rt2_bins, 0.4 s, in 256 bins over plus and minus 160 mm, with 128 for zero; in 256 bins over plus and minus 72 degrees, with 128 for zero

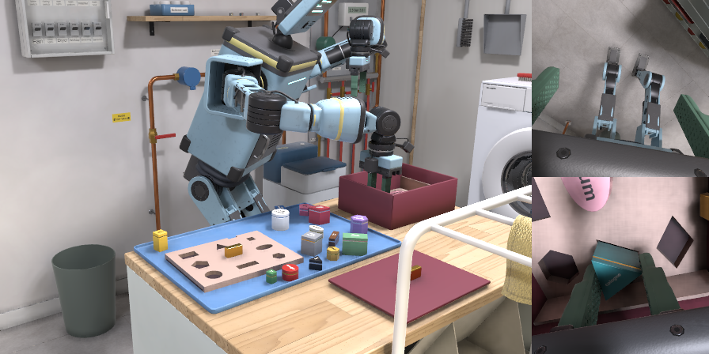R 525 -358 56, -1 0 -100, 85 -53 -1, 36. L 342 129 271, 0 0 -100, 0 -100 0, 110. Base. Camera 792 -1782 535, -37 88 -29, 92 39 0

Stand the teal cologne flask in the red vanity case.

0 128 128 120 128 128 128 184 128 128 128 128 128 128 0 128 128 128
